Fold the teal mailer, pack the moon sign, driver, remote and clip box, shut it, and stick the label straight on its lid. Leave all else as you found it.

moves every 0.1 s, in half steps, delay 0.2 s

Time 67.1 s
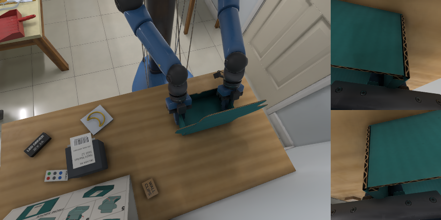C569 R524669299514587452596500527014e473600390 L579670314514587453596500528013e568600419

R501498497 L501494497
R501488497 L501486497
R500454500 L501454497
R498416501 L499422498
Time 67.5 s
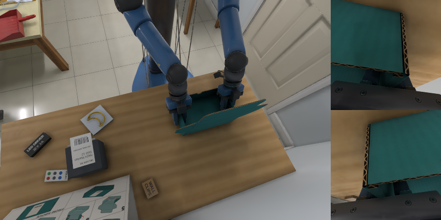C569 R524668298514586451596500527028e472601392 L579668314514587452596500527028e568601421

R497402502500500500503 L499408503497500499500
R488408503501498502513 L505410504497502499500
R457442505506488506500 L528428510498510501500
R422480506512478511513 L553448518497520502500
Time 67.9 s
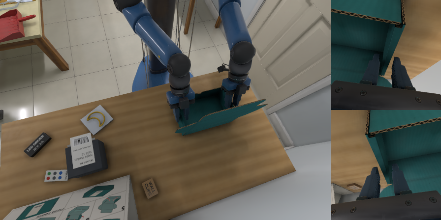C569 R524653298515586450596500527028e471601394 L579654314514586451596500527028e568601423

R404506507513472513500 L570470525495526503500
R400516509513470513506 L579484531494530502500
R400518509513472513500 L581488535494532502500
R400518509513472513500 L581488535494532502500
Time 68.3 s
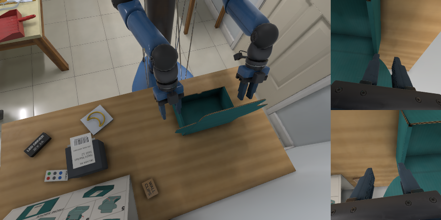C569 R507646300516590460590504544056e467601397 L592641319504584446599502511028e570601428

R399518510513472513500 L582488532494530502500
R399518510514472514500 L575488529494528502500
R399518508514472514500 L546492518497518499500
R399518508514472514503 L514500507500506500500
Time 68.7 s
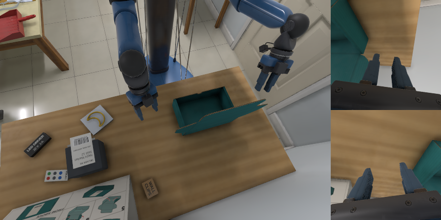C569 R487649302515595471579506561057e466601397 L607639325491582443599504490028e572601427

R397518509514470514500
R396516510513470513500
R396516510513472513500
R396516510514472514500
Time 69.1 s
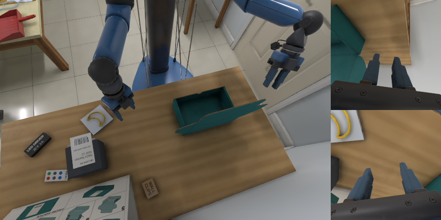C569 R462654304510598486560505580060e463600391 L613638328485581443598505482028e574601425

R396516507514472514500
R404514507514474514500
R441508506508484509500
R479502502
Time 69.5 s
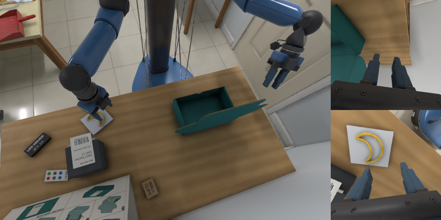C569 R440657306503600498542501591060e459599383 L613638328486581443598504482028e574601425

hold
hold
hold
hold
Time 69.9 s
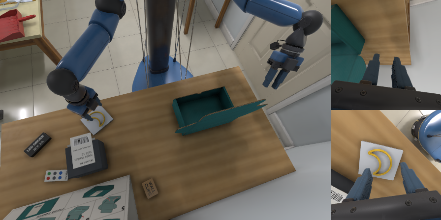C569 R435658306501600500537500593060e458599382 L613638328486581443598504482028e574601425

hold
R502502499
hold
R500500500
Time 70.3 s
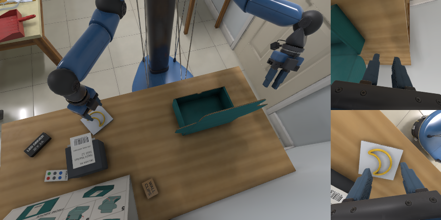C569 R435658306501600500537500593060e458599382 L613638328486581443598504482028e574601425

hold
hold
R500522500
R500544500
R500548500
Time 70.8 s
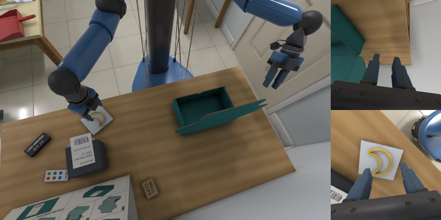C569 R435658306500600500537500593060e458599382 L613638328486581443598504482028e574601425

R502540499
R502532499
R500524500
R498514501
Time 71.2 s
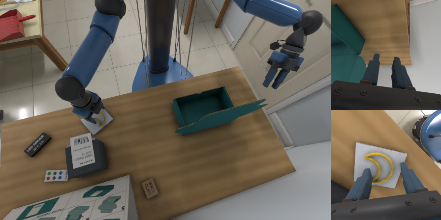C569 R435668306501600500537500593060e458598381 L613638328486581443598504482028e574601425

hold
R499504503500500500460
R501504502500500500460
R501504502500500500460
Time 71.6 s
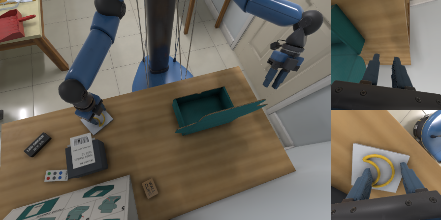C569 R435670305500600500537500593060e458598381 L613638328486581443598504482028e574601425

hold
R501504502500500500460
R499504503500500500460
hold
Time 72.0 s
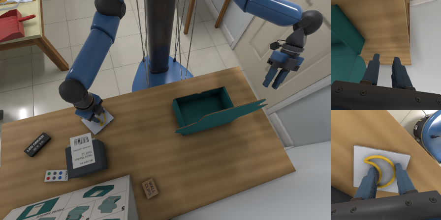C569 R435670305500600500537500593039e458598381 L613638328486581443598504482028e574601425

hold
R500482500
R500444500
R500434500
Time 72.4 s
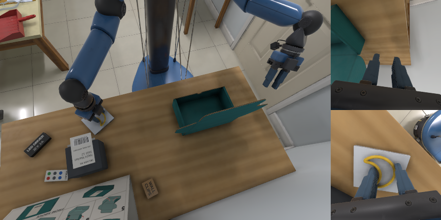C569 R435670306500600500537500593038e458598381 L613638328486581443598504482028e574601425

R501464502
hold
R499498498
hold
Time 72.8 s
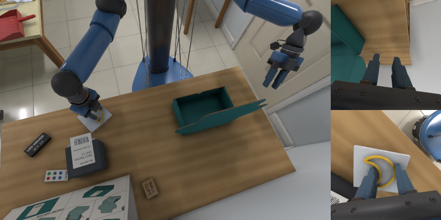C569 R435661306500600500537500593038e458599383 L613638328486581443598504482028e574601425

hold
R501458512501514502500
R503418519499528503500
R508402512500534500500
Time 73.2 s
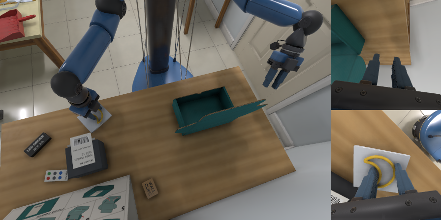C569 R435657306499600500541500591038e458599383 L613638328486581443598504482028e574601425

R510410501501534497500
R507444496501520497500
R503482498502506499500
hold
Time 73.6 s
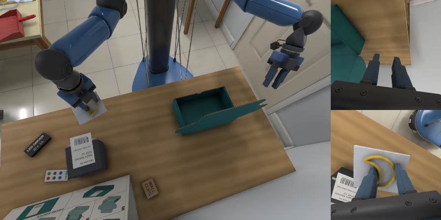C569 R436640307500600499559501580038e459599383 L613638328486581443598504482028e574601425

hold
hold
hold
hold
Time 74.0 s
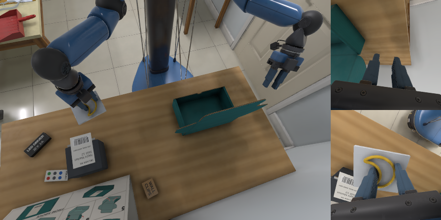C569 R437639307500600500560500580038e458599382 L613638328486581443598504482028e574601425

hold
hold
B499498501
B496492502
R498498501 B493486503
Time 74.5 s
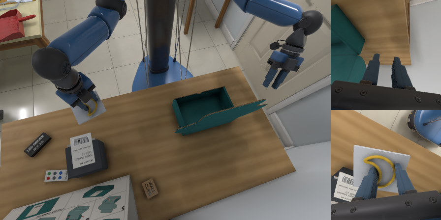C569 R437639307500600500560500580038e458599382 L613638328486581443598504482028e574601425

B493486502
hold
hold
hold
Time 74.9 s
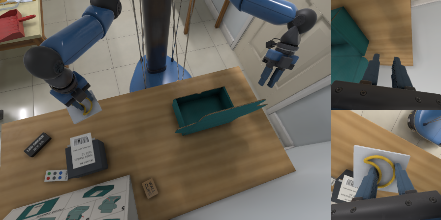C569 R431639308500600500560500580038e454599383 L608638330486581443598504482028e569601426

hold
hold
hold
hold
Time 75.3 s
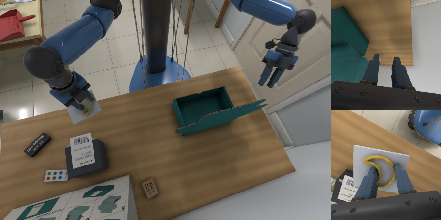C569 R433639308499600500560500580038e454599383 L610638329486581443598505483028e569601426

hold
hold
hold
hold
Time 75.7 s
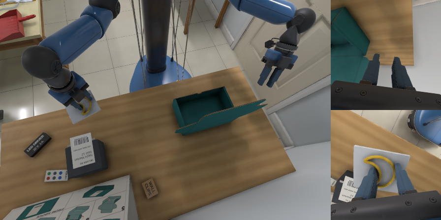C569 R431639308500600500560500580038e453599383 L608638330486581443598504482028e569601426

R500508500e500510500 L500510500e500510500
R498524501e500524500 L498522501e500524500
R498538501e500536500 L498536501e500536500
R500548500e501540502 L500548500e500540500
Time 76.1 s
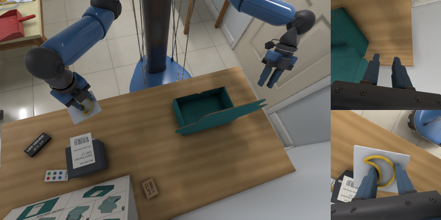C569 R432641308500600500560500580038e453599383 L609640329486581443598504482028e569601426

R500550500e501542502 L500552500e498540501
R500542500e500540500 L500544500e498540501
R500536500e500540500 L500536500e500540500
R500536500e500540500 L500536500e500540500
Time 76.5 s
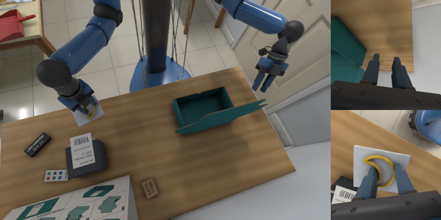C569 R432652308500600500560500580038e453610383 L608651329486581443598505482028e569612427

R500540500e500540500 L500540500e500540500
R500538500e500540500 L500538500e500540500
R500534500e500540500 L500534500e500540500
R500524500e499540498 L501526502e502540499
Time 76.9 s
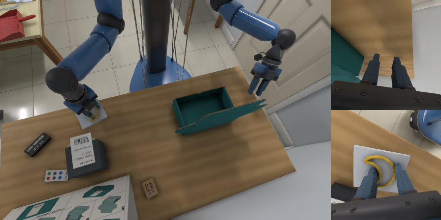C569 R432661308500600500560500580038e453619383 L608660329486581443598504482028e569621427

R500510500 L501512502
hold
hold
hold
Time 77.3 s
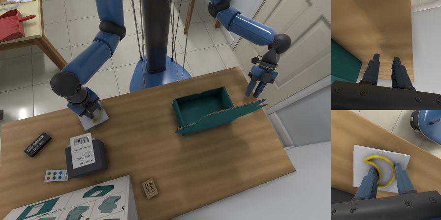C569 R432664308500600500560500580038e453624383 L609663329486581443598504482028e569626427

hold
R545492506492502496500
R590482512487502492500
R605478516487502492500
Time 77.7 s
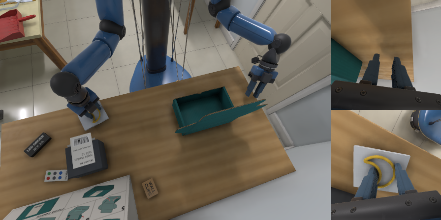C569 R433664308500600499560501580038e453624383 L608663330486581443598504482028e569626427

R603476517486502490500
R603478517487502492500
R603480517488504493500
R600480517489504495500
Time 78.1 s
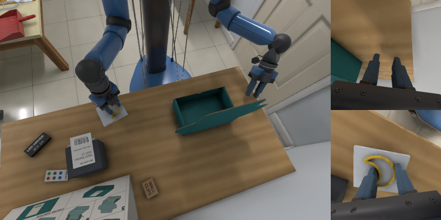C569 R456659311506599488561505579038e458626392 L609663330486581443598504482028e569626427

R600480520491504494500
R601480521491504494500 L500500500
R601480521492506496500
R601480521493506497500
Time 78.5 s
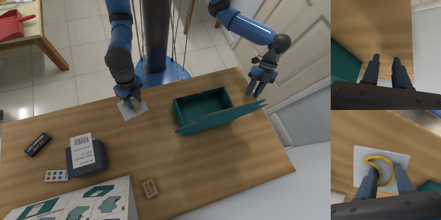C569 R481654316509597479564510576038e460627401 L608663330486581443598504482028e569626427

R601480521493506497500
R601480521494506499500
R601482521496504498500
R602482519496504498500
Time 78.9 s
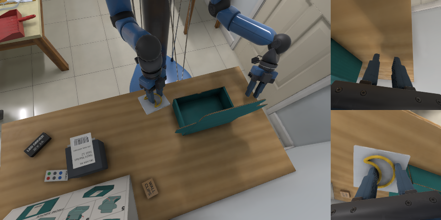C569 R503650321509596474568513572038e462626399 L608663329486581443598504482028e569626427

R602484516497506499500
R604486512500506500500
R604488507503506501500
R602490501508506502500
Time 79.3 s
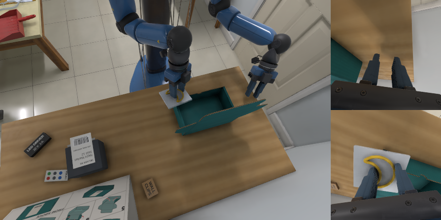C569 R525647324508596472571514569038e470625392 L608663330486581443598504482028e569626427

R601494492513506501500
R599500482518506502500
R593508474524506503500
R586520466525506505500
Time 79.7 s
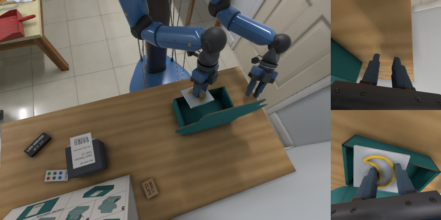C569 R545646323505598479574511566038e483621384 L608663330486581443598504482028e569626427

R576532466525506505500
R551548475518504502500
R526562485510502501500
R508570494
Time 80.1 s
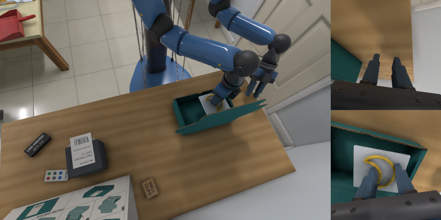C569 R564653316500600498577501564038e503607368 L609663329486581443598504483028e569626427

R501568497
R496558501
R497540499499500498510
R500520500500500500509
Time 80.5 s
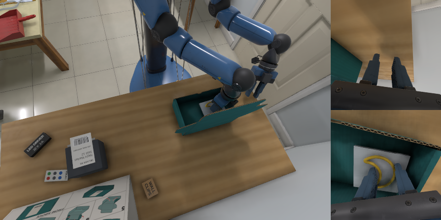C569 R565666316499600500577500564038e504605367 L608663330486581443598504482028e569626427

hold
hold
R497498499
R497462499
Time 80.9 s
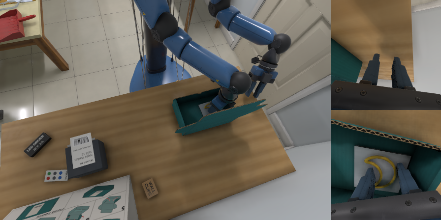C569 R565670316500600500577500564047e504605367 L608663330486581443598504482028e569626427

R498418501
R494400506499502498500
R485404513495504496508
R462438530490512492500
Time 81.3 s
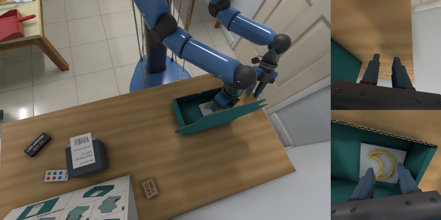C569 R565658316500600500577500564047e504606367 L609663329486581443598504482028e569626427

R439476548485522488513
R417498546483526490500
R404504533484526491500
R399506515488524493500
